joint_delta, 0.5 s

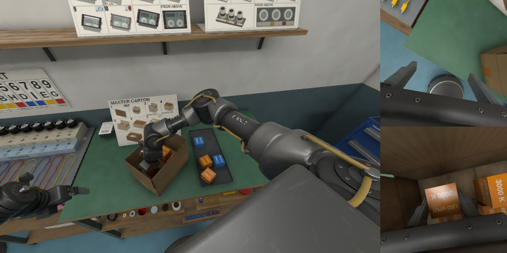R joints 78 9 -112 87 -51 -26 -44, 548 -33 82, 31 16 -94, 46 -89 0, 57. L joints 101 44 -124 124 -53 -23 -18, 485 269 202, 31 -10 -94, -3 -99 10, 110. Torso joints 857. Base. Head -29 45. Camera 121 -39 755, 61 -34 -71, -49 -87 0

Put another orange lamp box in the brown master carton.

R493500497493509498491515 L500500500499500501499500 B500500500
